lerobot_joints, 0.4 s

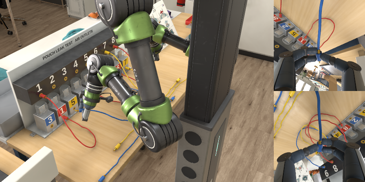R joints -10 -32 140 -31 -112 -43, 305 -246 228, 45 -1 -90, 59 76 28, 5, tips 0 -10 126, 12 12 130, -12 12 131. L joints -22 -32 139 -30 -112 -33, 317 201 230, 51 -5 -86, -51 79 -34, 5, tips 0 10 125, 12 -12 130, -12 -12 131. Torso joints 827. Base. Camera -361 840 971, 45 -68 -58, -85 -53 -2
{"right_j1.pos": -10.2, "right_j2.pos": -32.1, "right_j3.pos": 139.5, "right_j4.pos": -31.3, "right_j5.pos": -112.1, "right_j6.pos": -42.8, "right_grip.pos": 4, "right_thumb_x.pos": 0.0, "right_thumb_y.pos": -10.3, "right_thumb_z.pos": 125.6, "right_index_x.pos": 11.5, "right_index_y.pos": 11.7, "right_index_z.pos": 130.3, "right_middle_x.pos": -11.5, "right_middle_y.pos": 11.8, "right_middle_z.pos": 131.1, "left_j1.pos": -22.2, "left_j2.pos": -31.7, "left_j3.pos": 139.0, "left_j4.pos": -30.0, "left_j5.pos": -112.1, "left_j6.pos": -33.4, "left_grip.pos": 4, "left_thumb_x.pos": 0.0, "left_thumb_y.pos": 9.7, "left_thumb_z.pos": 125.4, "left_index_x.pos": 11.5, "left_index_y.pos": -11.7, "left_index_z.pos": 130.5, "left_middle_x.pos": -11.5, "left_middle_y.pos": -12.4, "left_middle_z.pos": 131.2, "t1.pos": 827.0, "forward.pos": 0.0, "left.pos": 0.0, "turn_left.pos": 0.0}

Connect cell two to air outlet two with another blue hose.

{"right_j1.pos": -21.1, "right_j2.pos": -20.5, "right_j3.pos": 134.2, "right_j4.pos": -31.6, "right_j5.pos": -112.4, "right_j6.pos": -54.7, "right_grip.pos": 0, "right_thumb_x.pos": 0.0, "right_thumb_y.pos": 4.5, "right_thumb_z.pos": 115.7, "right_index_x.pos": 11.5, "right_index_y.pos": -3.8, "right_index_z.pos": 121.1, "right_middle_x.pos": -11.5, "right_middle_y.pos": -4.4, "right_middle_z.pos": 120.6, "left_j1.pos": -19.4, "left_j2.pos": -20.9, "left_j3.pos": 135.1, "left_j4.pos": -31.7, "left_j5.pos": -112.3, "left_j6.pos": -57.2, "left_grip.pos": 0, "left_thumb_x.pos": 0.0, "left_thumb_y.pos": -11.2, "left_thumb_z.pos": 108.5, "left_index_x.pos": 11.5, "left_index_y.pos": 9.3, "left_index_z.pos": 116.4, "left_middle_x.pos": -11.5, "left_middle_y.pos": 9.7, "left_middle_z.pos": 116.1, "t1.pos": 827.1, "forward.pos": 0.0, "left.pos": 0.0, "turn_left.pos": 0.0}
